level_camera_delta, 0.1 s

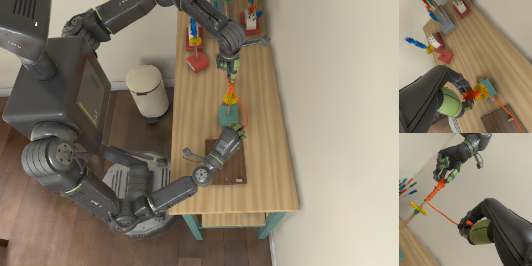R 74 875 500, 58 44 68, 29 -90 34, 0, tips 15 43 124, 23 49 125, 6 48 125, -10 43 56, -22 42 51. L 56 776 646, 0 94 -33, 4 -33 -94, 14, tips 15 -32 124, 24 -60 125, 6 -63 124, -10 -43 56, -22 -42 51. Base. Camera 1056, -7 87 48, 100 8 0

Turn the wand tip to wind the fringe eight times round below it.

R501501498500500500500t502515494i498492497m499493496r500500500l500500500 L501500497499503500498t500501500i500499500m500499500r500500500l500500500 B500500500
